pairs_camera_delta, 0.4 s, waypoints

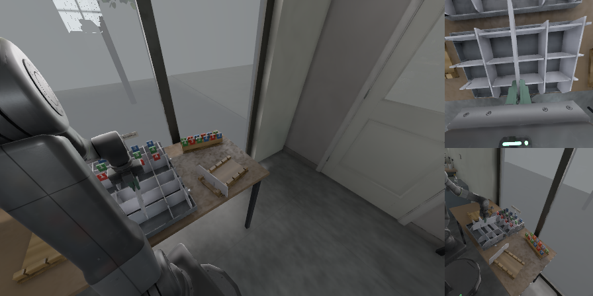R -365 167 627, 2 80 60, 83 -35 44, 4. Base. Head -49 38. Camera 702, 0 -78 -62

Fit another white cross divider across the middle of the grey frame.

position x=-8 y=+12 z=+4 rotation rx=-0.3 ry=-0.1 rz=+0.5 grip=-4 | base forward=+0 left=+0 turn_left=+0.0
